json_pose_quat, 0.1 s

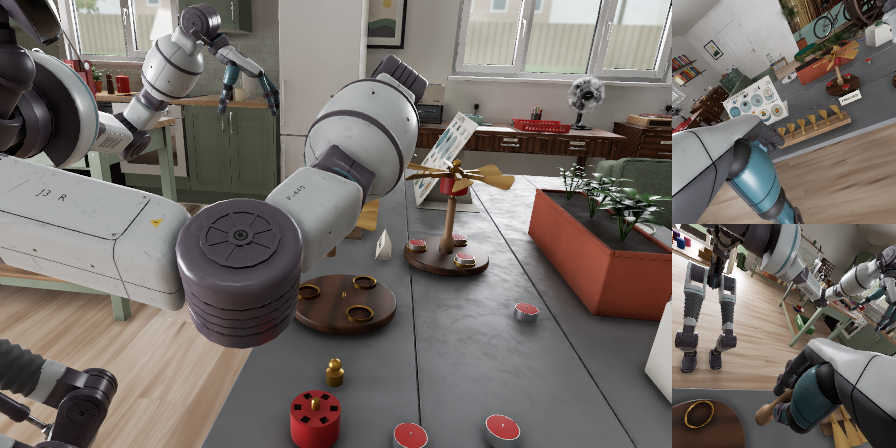R 678 51 157, 0 1 -100, -73 68 1, 11, tips 21 39 153, 34 69 155, 9 72 154. L 498 529 289, 0 0 -100, -100 0 0, 119, tips 21 14 152, 34 -129 154, 9 -130 154. Base. Camera 587 -752 406, 13 93 -34, 99 -12 3
{"right": {"position": [0.678, 0.051, 0.157], "rotation": [0.000, 0.397, -0.918, -0.003], "gripper": 0.011, "thumb": [0.021, 0.039, 0.153], "index": [0.034, 0.069, 0.155], "middle": [0.009, 0.072, 0.154]}, "left": {"position": [0.498, 0.529, 0.289], "rotation": [0.000, -0.707, 0.707, 0.000], "gripper": 0.119, "thumb": [0.021, 0.014, 0.152], "index": [0.034, -0.129, 0.154], "middle": [0.009, -0.130, 0.154]}, "base": [0.000, 0.000, 0.000]}

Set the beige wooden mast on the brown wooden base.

{"right": {"position": [0.681, 0.027, 0.162], "rotation": [0.006, 0.532, -0.847, 0.005], "gripper": 0.009, "thumb": [0.021, 0.040, 0.153], "index": [0.034, 0.068, 0.155], "middle": [0.009, 0.071, 0.154]}, "left": {"position": [0.498, 0.529, 0.290], "thumb": [0.021, 0.013, 0.152], "middle": [0.008, -0.130, 0.154]}}
